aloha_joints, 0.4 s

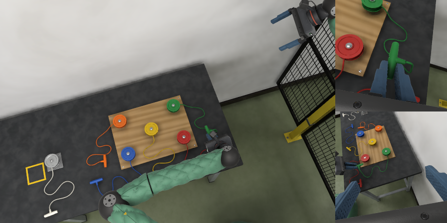R joints 73 37 -34 84 -80 94 -39, 893 -228 523, 14 74 -66, 99 -13 6, 110. L joints 69 41 -88 129 -154 93 92, 685 83 134, 69 6 -72, 9 -100 0, 13. Torso joints 747. Camera 337 347 1541, 35 -7 -93, -29 -96 -3
[1.212, 0.712, -1.538, 2.253, -2.687, 1.616, 1.601, 0.12, 1.276, 0.638, -0.589, 1.469, -1.404, 1.640, -0.674, 1.00, 0.747]

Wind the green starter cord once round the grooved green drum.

[1.338, 0.660, -1.443, 2.241, -2.505, 1.663, 1.520, 0.00, 1.276, 0.638, -0.588, 1.469, -1.404, 1.640, -0.673, 1.00, 0.746]
